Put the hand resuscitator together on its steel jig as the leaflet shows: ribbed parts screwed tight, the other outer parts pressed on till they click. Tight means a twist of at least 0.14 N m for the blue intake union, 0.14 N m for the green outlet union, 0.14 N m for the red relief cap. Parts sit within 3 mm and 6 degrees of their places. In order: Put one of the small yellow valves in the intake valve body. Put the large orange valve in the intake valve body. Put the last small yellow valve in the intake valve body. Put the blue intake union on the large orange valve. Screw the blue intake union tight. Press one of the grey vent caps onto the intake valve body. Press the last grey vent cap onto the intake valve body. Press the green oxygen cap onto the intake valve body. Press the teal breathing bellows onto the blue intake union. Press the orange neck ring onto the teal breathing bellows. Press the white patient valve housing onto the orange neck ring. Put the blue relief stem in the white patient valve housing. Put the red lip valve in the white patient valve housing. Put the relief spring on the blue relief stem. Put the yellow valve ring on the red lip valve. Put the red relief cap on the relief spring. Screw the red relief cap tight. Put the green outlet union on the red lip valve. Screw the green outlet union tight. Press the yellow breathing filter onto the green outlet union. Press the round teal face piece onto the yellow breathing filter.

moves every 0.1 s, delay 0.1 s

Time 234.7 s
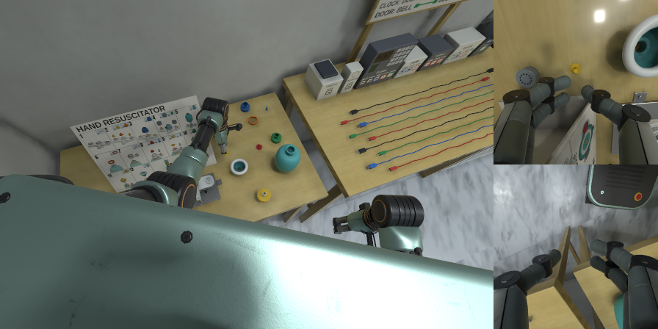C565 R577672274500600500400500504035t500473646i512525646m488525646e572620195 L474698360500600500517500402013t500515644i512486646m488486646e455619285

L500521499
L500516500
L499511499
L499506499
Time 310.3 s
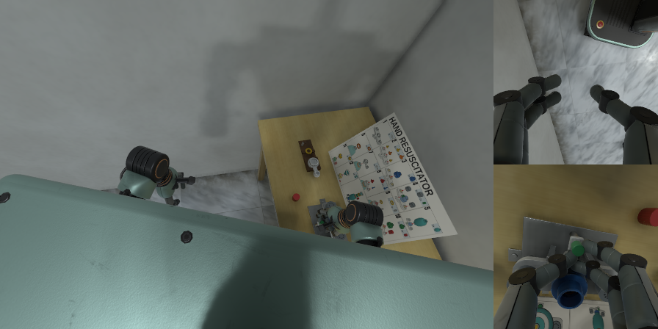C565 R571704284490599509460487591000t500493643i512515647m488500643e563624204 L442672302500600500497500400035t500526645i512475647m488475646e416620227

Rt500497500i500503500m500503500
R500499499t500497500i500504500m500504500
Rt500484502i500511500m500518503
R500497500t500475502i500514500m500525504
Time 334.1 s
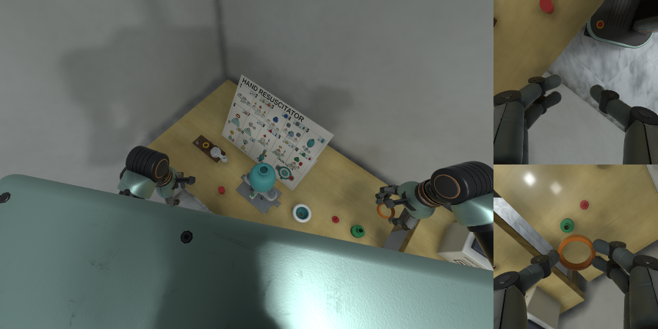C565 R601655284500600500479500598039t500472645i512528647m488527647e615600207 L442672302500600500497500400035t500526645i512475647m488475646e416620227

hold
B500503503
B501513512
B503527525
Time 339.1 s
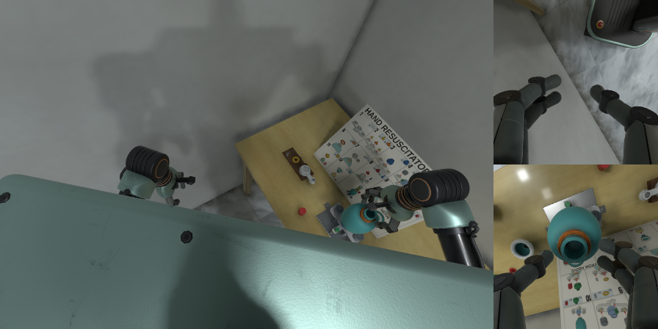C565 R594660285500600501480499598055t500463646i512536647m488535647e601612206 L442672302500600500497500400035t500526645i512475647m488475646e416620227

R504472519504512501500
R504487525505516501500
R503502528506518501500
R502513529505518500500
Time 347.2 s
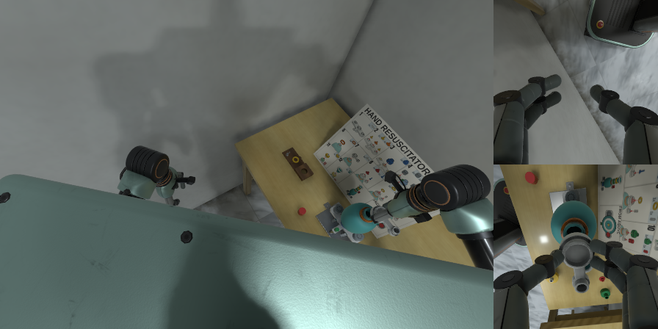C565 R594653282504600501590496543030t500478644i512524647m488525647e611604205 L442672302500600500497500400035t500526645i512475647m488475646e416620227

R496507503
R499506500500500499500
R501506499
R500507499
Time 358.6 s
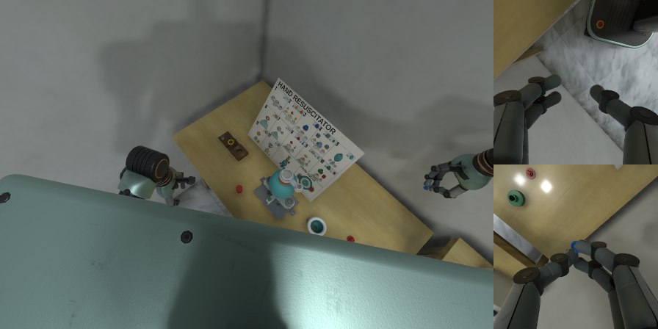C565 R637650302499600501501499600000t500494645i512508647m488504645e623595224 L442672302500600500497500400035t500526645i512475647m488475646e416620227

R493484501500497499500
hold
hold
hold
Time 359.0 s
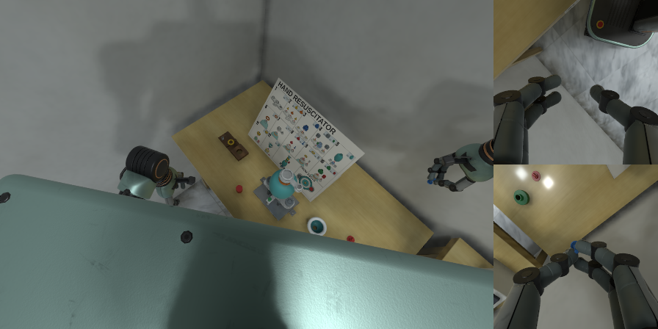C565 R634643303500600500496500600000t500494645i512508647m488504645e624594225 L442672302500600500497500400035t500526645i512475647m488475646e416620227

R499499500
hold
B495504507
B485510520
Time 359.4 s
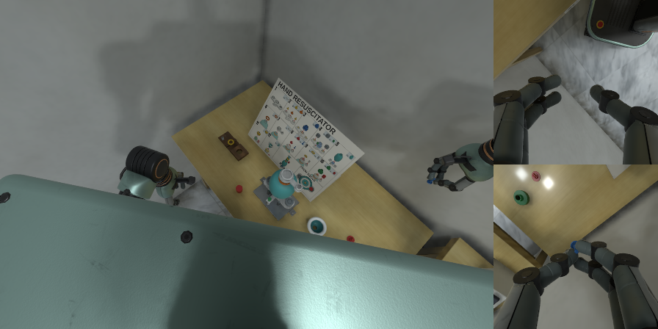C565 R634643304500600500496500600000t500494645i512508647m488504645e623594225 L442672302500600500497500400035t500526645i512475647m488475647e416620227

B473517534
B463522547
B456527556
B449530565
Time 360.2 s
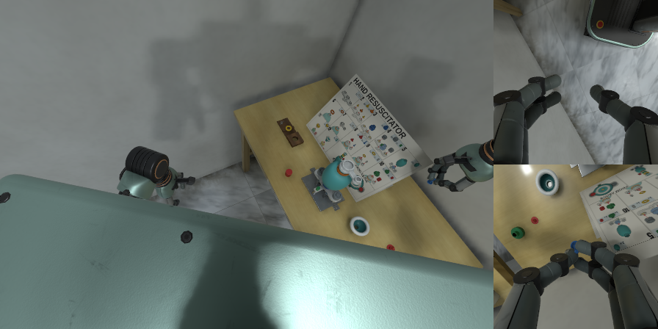C565 R634643303500600500496500600000t500494645i512508647m488504645e624594225 L442672302500600500497500400035t500526645i512475647m488475646e416620227

B453528561
B462523550
B471517538
B482511524
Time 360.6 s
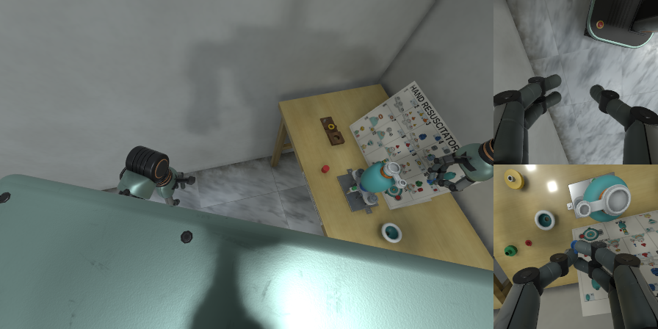C565 R634642304501600500496500600000t500494645i512507646m488504645e625594226 L443672302500600501497501400035t500526645i512475647m488475646e417620228

B493505510
hold
hold
hold
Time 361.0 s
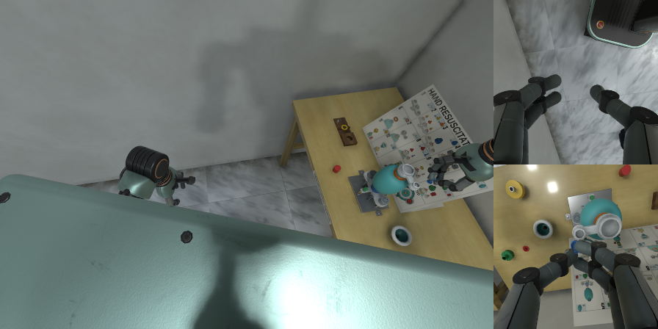C565 R634643304500600500496500600000t500494645i512507646m488504645e624594226 L442672302500600501497501400035t500526645i512475647m488475646e416620228

hold
hold
hold
hold
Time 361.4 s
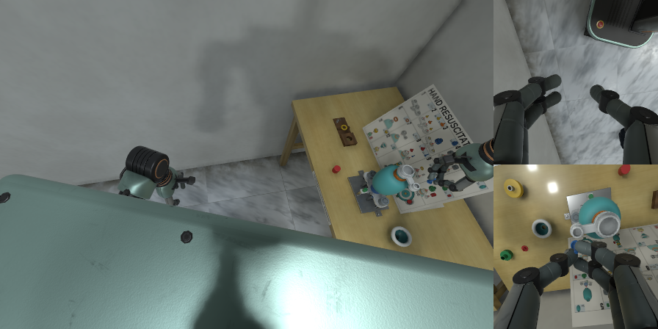C565 R634643303500600500496500600000t500494645i512507646m488504645e624594225 L442672302500600500497500400035t500526645i512475647m488475646e416620227

hold
R502504502
R502508504499499501500
R501508503
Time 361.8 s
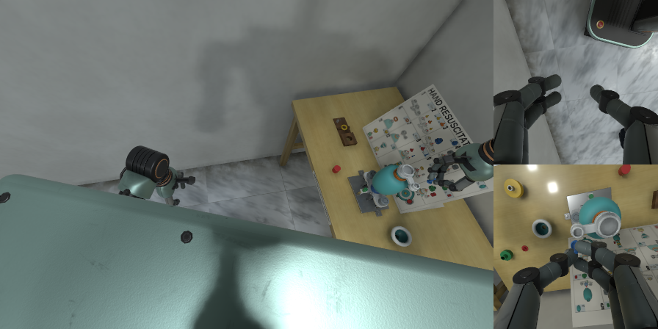C565 R634644304500600500496500600000t500494645i512507646m488504645e623595226 L442672302500600500497500400035t500526645i512475647m488475646e415620227

R499506500
R499503499
hold
hold
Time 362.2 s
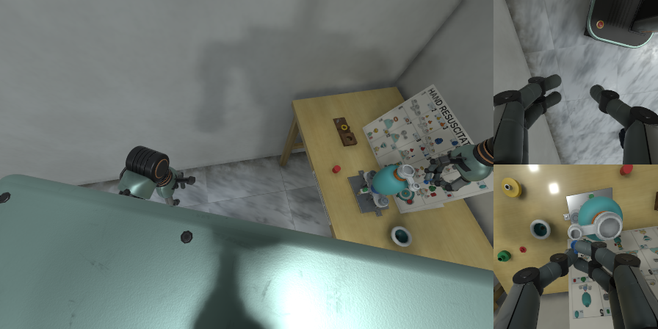C565 R635647305499600499495501600000t500494645i512507646m488504645e621598228 L442672302500600500497500400035t500526645i512475647m488475646e416620227

hold
R497504499501500500500
R495508498502500500500
R495510497503500500500
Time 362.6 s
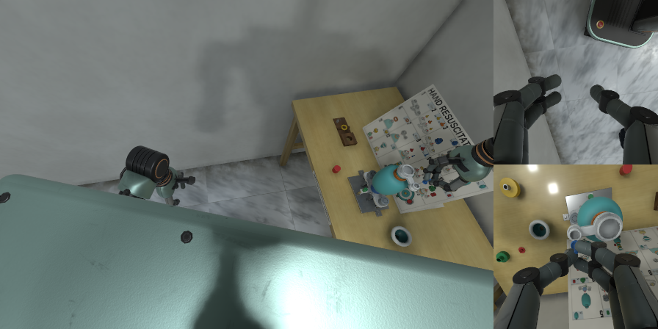C565 R634648305499600500495500600000t500494645i512507646m488504645e621598227 L442672302500600500497500400035t500526645i512475647m488475646e416620227

R496510498503500500500
R497508498
R498506499
R499504500
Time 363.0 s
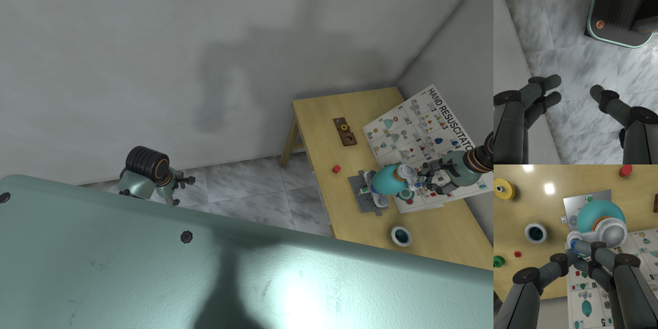C565 R633652304499600503495497600000t500494645i512507646m488504645e620599225 L442672302500600500497500400035t500526645i512475647m488475646e416620227

R499504500
R499504499
R499503499
R499502499
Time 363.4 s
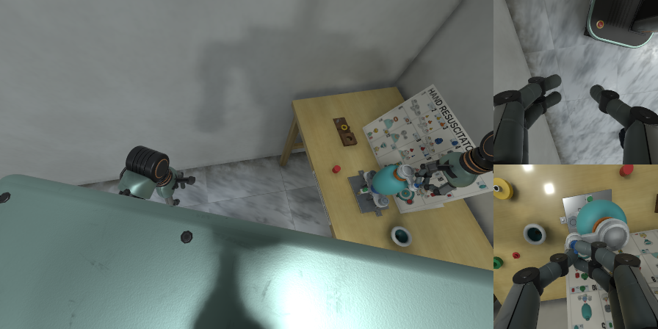C565 R633655305499600503495497600000t500494645i512507646m488504645e619600225 L442672302500600500497500400035t500526645i512475647m488475646e416620227

hold
hold
hold
hold
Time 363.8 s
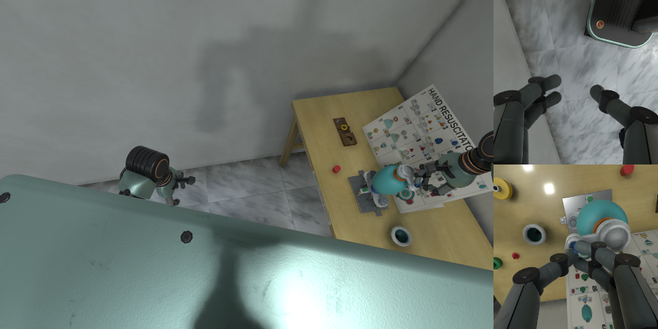C565 R633655305499600503495497600000t500494645i512507646m488504645e618601225 L442672302500600500497500400035t500526645i512475647m488475647e416620227

hold
R499498498
hold
hold
hold
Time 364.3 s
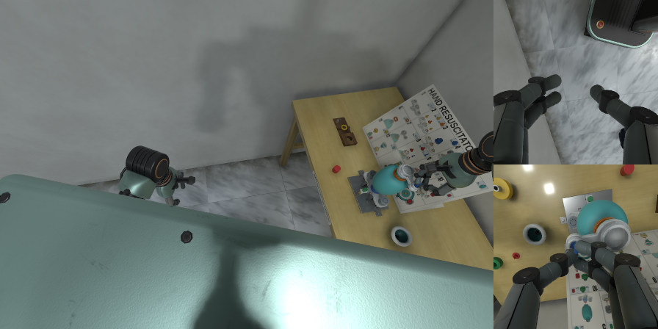C565 R633655305499600503495497600000t500494645i512507646m488504645e619600225 L442672302500600500497500400035t500526645i512475647m488475647e416620227

R499498499t500503499i500497499m500499500
Rt500499500i500499500m500499500
Rt500498500i500501500m500502500
R499498499t500497500i500503500m500503500
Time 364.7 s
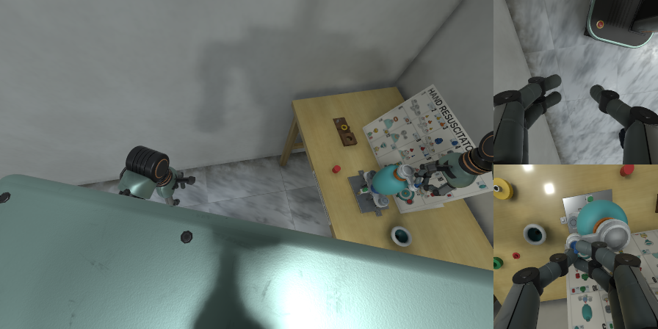C565 R633655304499600503495497600000t500493646i512508646m488504645e619600225 L442672302500600500497500400035t500526645i512475647m488475647e416620227

R500497499t500497500i500504500m500505500
R500496499t500491500i500508500m500509501
R500490499t500489500i500509500m500511501
R502485498500501501500i500506500m500509501
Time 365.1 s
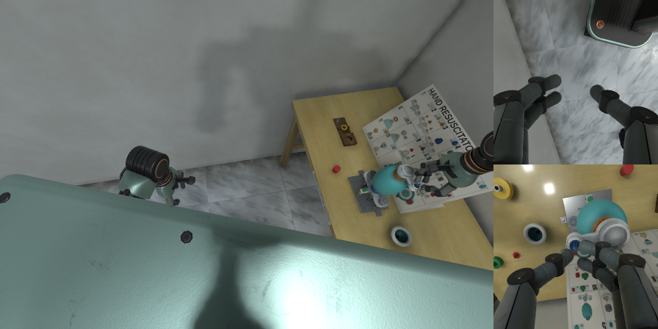C565 R633654304499600503495497600009t500487646i512514646m488511646e619600225 L442672302500600500497500400035t500526645i512475647m488475646e416620227

R514494496500504502500m500506500
R527509492499506504500i500501500m500503500
R535523488499508505500i500501500
R535530485499508504500
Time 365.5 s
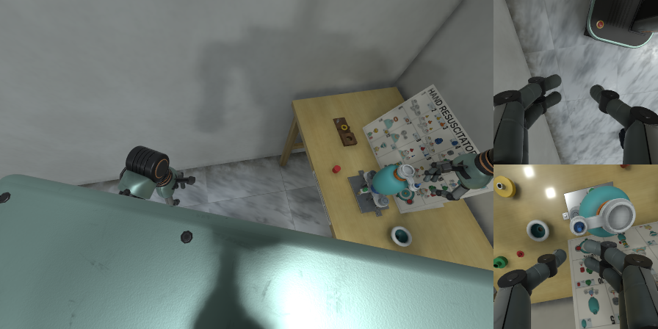C565 R641654302495600502502498600021t500480645i512518646m488518646e622596225 L442672302500600500497500400035t500526645i512475647m488475646e416620227

R533533480500508503500
R530534476500507502500
R527534470500505501500
R523533467500504500500
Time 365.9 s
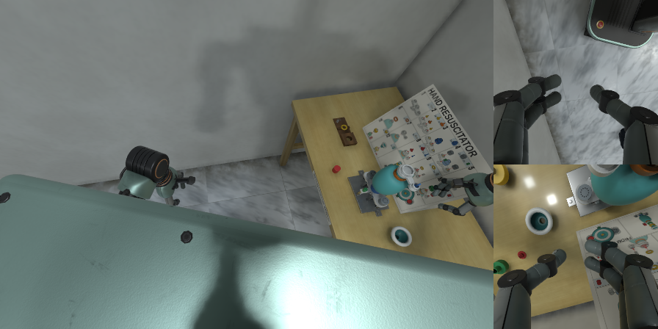C565 R654669294490599502513500599022t500480645i512519646m488518646e622596225 L442672302500600500497500400035t500526645i512475647m488475646e415620227

R520532464
R517530463500500499500
R515529459500498498500
R512526457500496496500
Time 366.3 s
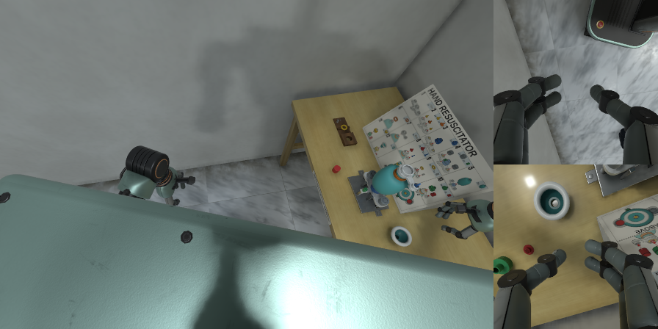C565 R663683279490599502515500599022t500480645i512519646m488518646e622596221 L442672302500600500497500400035t500526645i512475647m488475646e415620227

R510524454500494496500
R507522454500493496500
R506521453500491496500
R505519456499491496500
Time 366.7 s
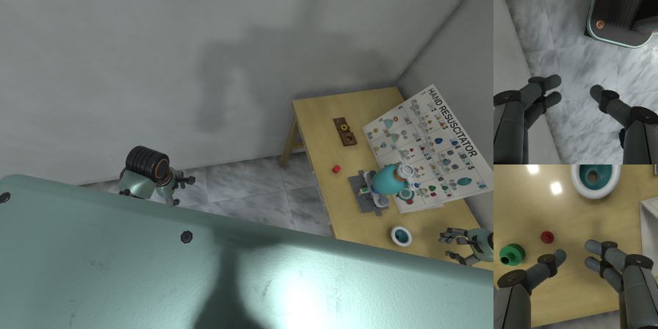C565 R668694260495600501506499600022t500480645i512519646m488518646e621595213 L442672302500600500497500400035t500526645i512475647m488475646e415620227

R504519464499493496500
R502519475500495497500
R501515486
R499509496
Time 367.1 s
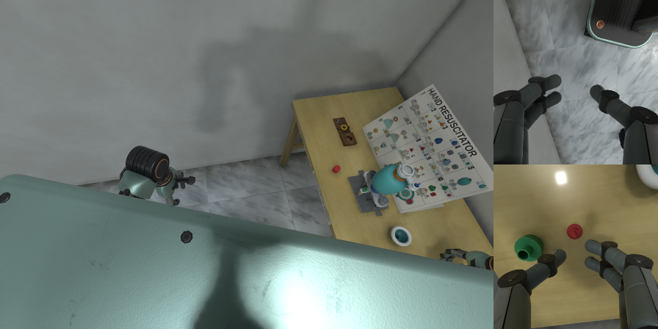C565 R670702246500600501496499600022t500480645i512519646m488518646e620595208 L442672302500600500497500400035t500526645i512475647m488475646e415620227

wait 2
R499499500
hold
R498500500
R497505500
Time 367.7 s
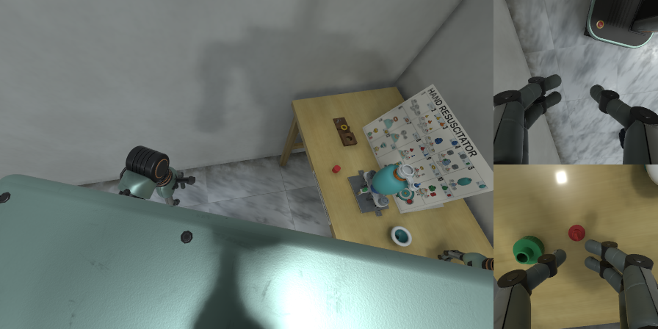C565 R670704246500600500496500600022t500480645i512519646m488518646e618597209 L442672302500600500497500400035t500526645i512475647m488475647e416620227

R495511500499500500500
R494514500
R495515501
R498517500500500499500
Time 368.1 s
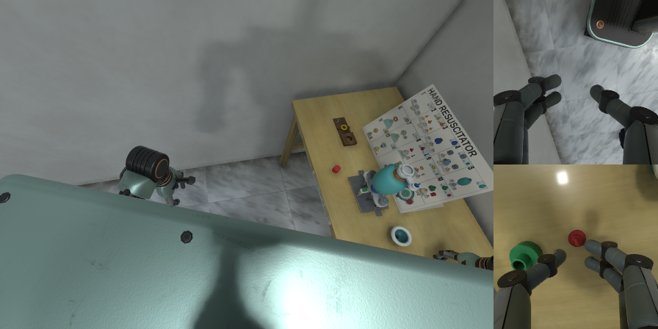C565 R668708246499600500496500600022t500480645i512519646m488518646e616601212 L442672302500600500497500400035t500526645i512475647m488475646e415620227

R499519500
R499516500
R499511500
R499505499
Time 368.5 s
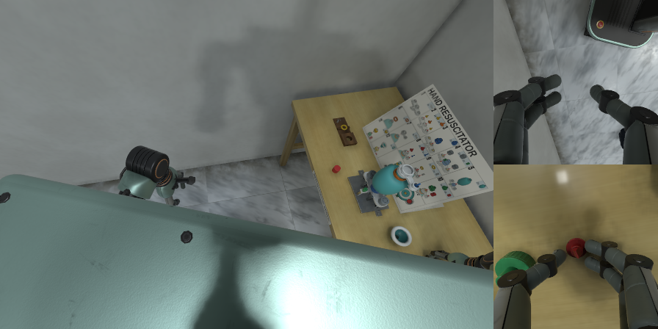C565 R668716246500600500496500600022t500480645i512519646m488518646e613606220 L442672302500600500497500400035t500526645i512475647m488475646e416620227

hold
hold
hold
hold
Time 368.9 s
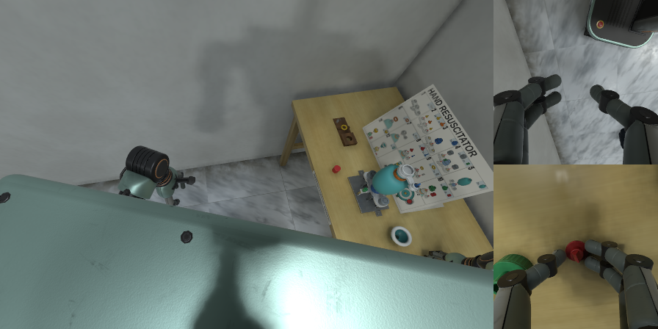C565 R668717246500600500496500600022t500480645i512519646m488518646e613606223 L442672302500600500497500400035t500526645i512475647m488475647e416620227

Rt500504500i500497500m500497500
Rt500505500i500496500m500496500
Ri500496500
Rt500505500i500496500m500496500
R499500500t500505500i500496500m500496500
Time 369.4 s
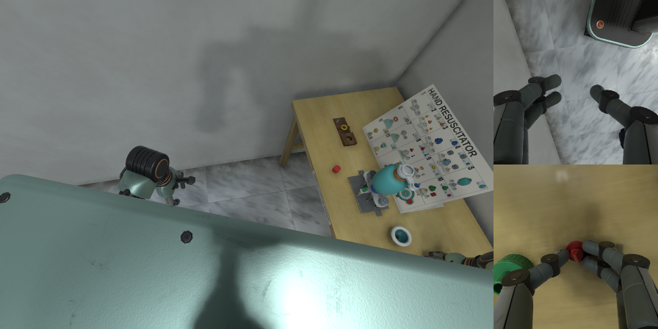C565 R668717246500600499496501600015t500484645i512516646m488515646e613606223 L442672302500600500497500400035t500526645i512475647m488475646e416620227

Rt500505500i500495500m500499500
Rt500501500i500499500
Rt500506497i500496498m500496498
Rt500511495i500492497m500492497
Rt500514494i500489496m500489496
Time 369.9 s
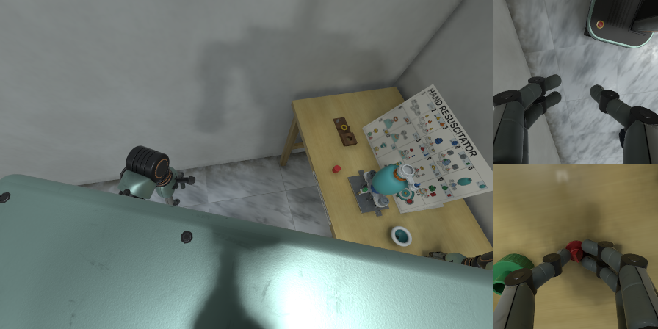C565 R668717246500600499496501600012t500486646i512515647m488514647e613606223 L442672302500600500497500400035t500526645i512475647m488475646e416620227

R499499500m500490496
R501492500
R503483502m500490496
R504474510501502501500t500511495
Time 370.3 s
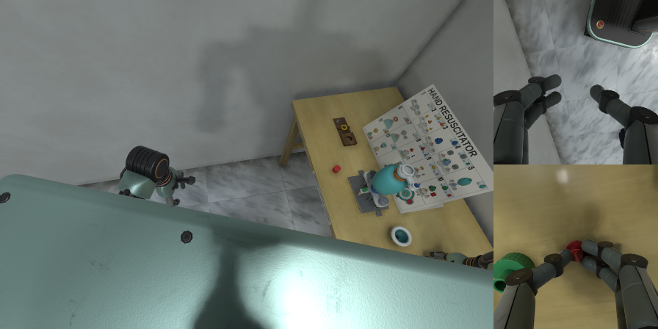C565 R668715246500600499496501600010t500488645i512515647m488514647e613606221 L442672302500600500497500400035t500526645i512475647m488475646e416620227

R503469520501503502500
R504466529500504503500
R505464535500505504500
R506463538500505504500 L499500500
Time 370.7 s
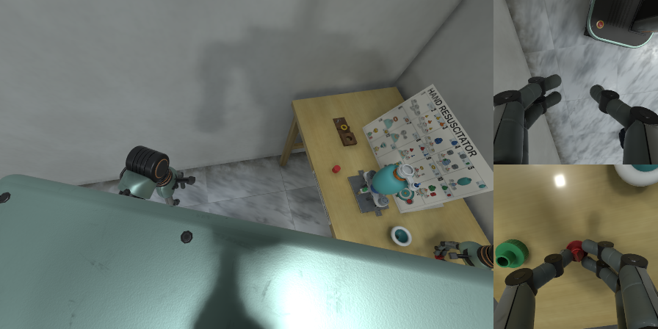C565 R670703256497600500501500600010t500488644i512515647m488514647e617601217 L442672302500600500497500400035t500526645i512475647m488475647e416620228

R505463538500505505500
R500465537500504505500
R496465537500503504500
R490466537500501503500
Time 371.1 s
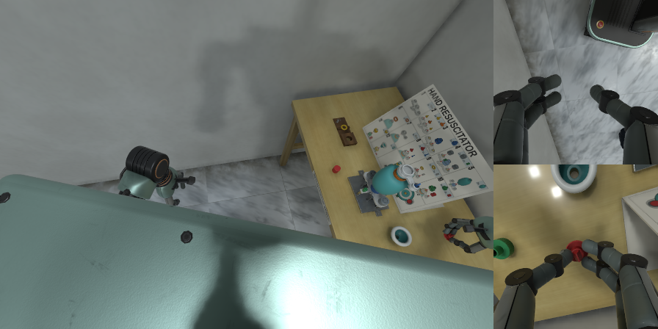C565 R671688272491600500507500600010t500488644i512516647m488514647e621597224 L442672302500600500497500400035t500526645i512475647m488475646e415620227

R485466537500500503500t500510496i500488495m500489496
R481467537499499503500
R478468537499498502500
R475470535499497501500
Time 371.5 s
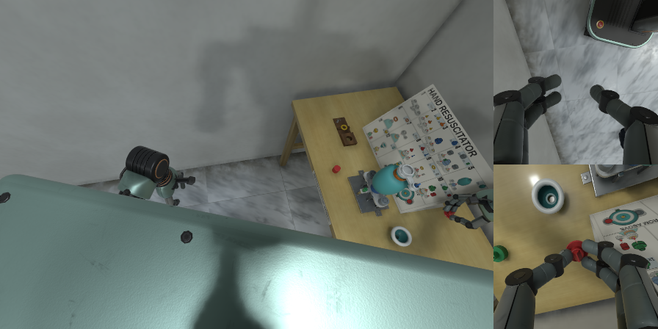C565 R665674288486599499507502600010t500488644i512516647m488514647e622596229 L442672302500600500497500400035t500526645i512475647m488475646e415620227

R472470533499496500500
R470470532499496499500
R469469530499496498500
R467469528500496497500
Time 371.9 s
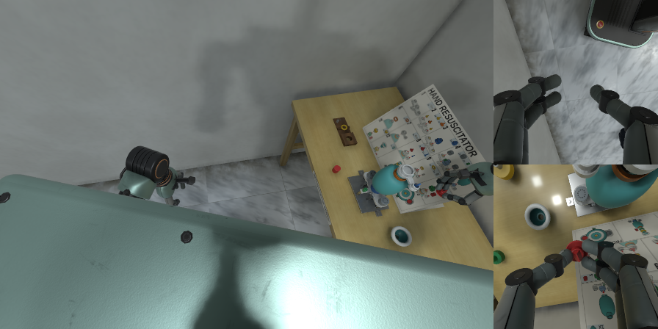C565 R654662302488599497502503600010t500488644i512516647m488514647e620598235 L442672302500600500497500400035t500526645i512475647m488475646e415620227

R467469526500496496500
R467469524501497495500
R468471521502498494500
R471483517502498494500
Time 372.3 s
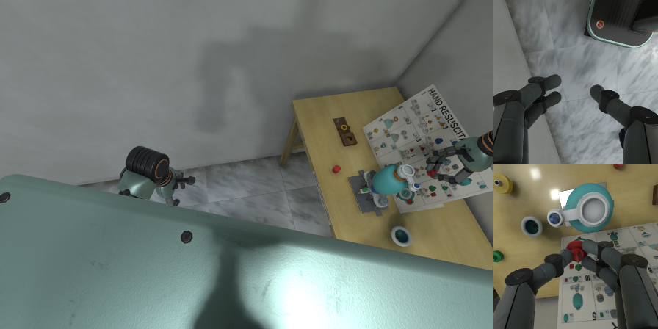C565 R640649313495600497497502600010t500488644i512516647m488514647e617601240 L442672302500600500497500400035t500526645i512475647m488475646e416620227

R478496512502499496500
R487504506501500498500
R495506501
R499504499
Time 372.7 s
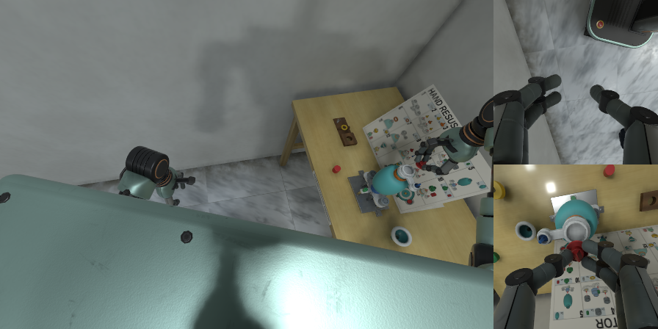C565 R633647318500600499496501600010t500488644i512516647m488514647e612605243 L442672302500600500497500400035t500526645i512475647m488475646e416620227

R500501499t500509496i500487494m500489495
hold
hold
R496504499502500501500
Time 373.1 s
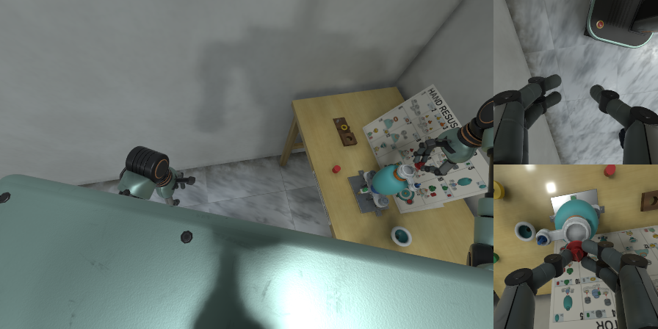C565 R633648318500600499496501600010t500488644i512515647m488514647e611606243 L442672302500600500497500400035t500526645i512475647m488475646e415620227

R493509498503500502500
R492511497503500503500
R494511498502500503500
R496509499502500502500
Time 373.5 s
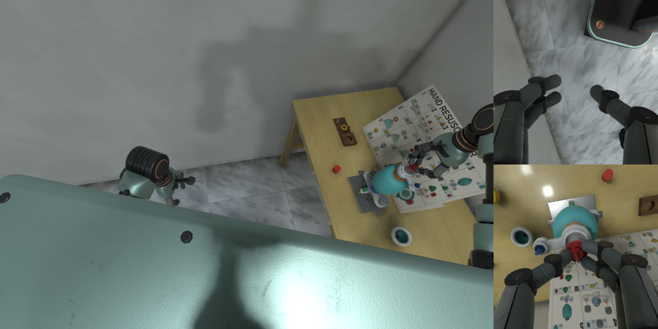C565 R630652317497600503496497600010t500488644i512515647m488514647e611607241 L442672302500600500497500400035t500526645i512475647m488475646e415620227

R498506499
R499504499
R499503499
hold
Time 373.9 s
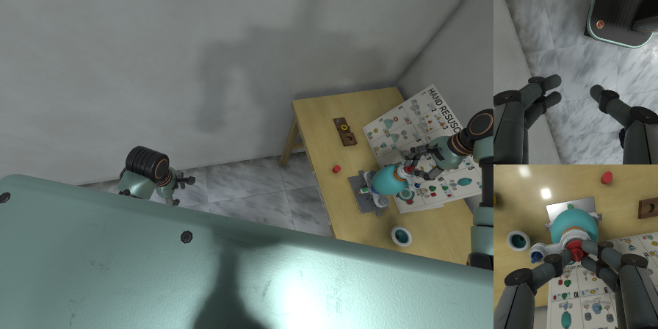C565 R630655317496600504496496600010t500488644i512515647m488514647e610607239 L442672302500600500497500400035t500526645i512475647m488475646e416620227

R499500499
hold
hold
Rt500507498i500490496m500492497 L499499499500508500500t500496500i500505500m500504500
R500498499t500502499i500497499m500497499 L499499499500516500500i500506500m500505500
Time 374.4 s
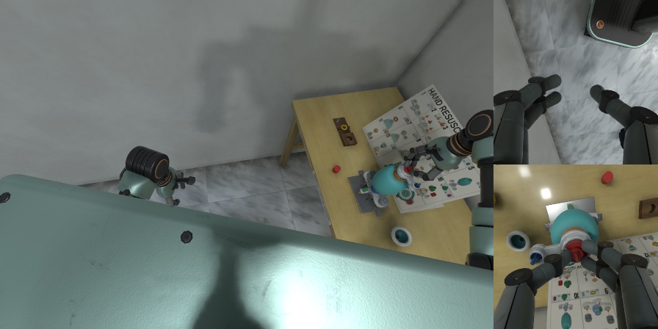C565 R630656317496600504496496600010t500488644i512515647m488514647e610608239 L442672302500600500497500400035t500526645i512475647m488475646e416620227

R500497499t500499500i500501500m500501500 L499500499500519500500t500496500i500506500
Rt500498500i500502500m500502500 L499500499500518500500t500496500m500505500
R499498499t500497500i500504500m500504500 L500499499500512500500t500497499i500503499m500502499
R499496499t500496500i500505500m500505500 Lt500498500i500501500m500502500
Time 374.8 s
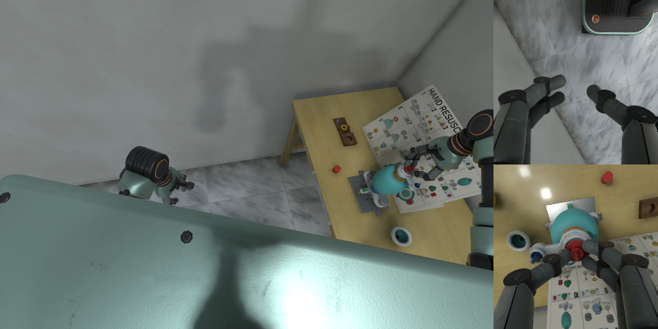C565 R630655317496600504496496600013t500486645i512517647m488515647e610607239 L442672302500600500473500404024t500522645i512481647m488480646e415620227

R499490500t500489500i500509500m500510500 Lt500498500i500503499m500502500
R497483499500499500500 L499500499t500499501i500501500m500501501
R488481495499498499500 Lt500498500i500502500m500502500
R478485488498496498500i500501500 Lt500500501i500499500m500500501
